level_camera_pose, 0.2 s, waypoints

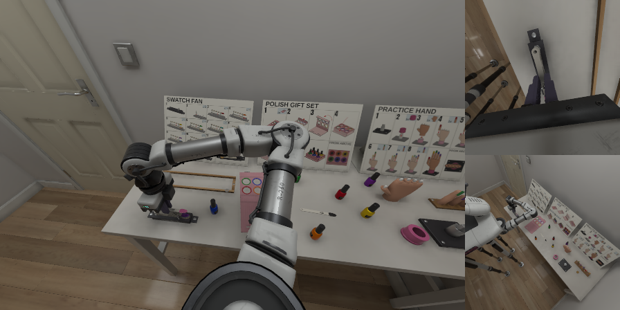R -220 479 268, 0 100 0, 11 0 99, 9. Base. Camera 545, 0 67 74, 100 0 0
R445620317500600500511500599009 B500500500

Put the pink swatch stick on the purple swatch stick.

R445621317500600500511500599000
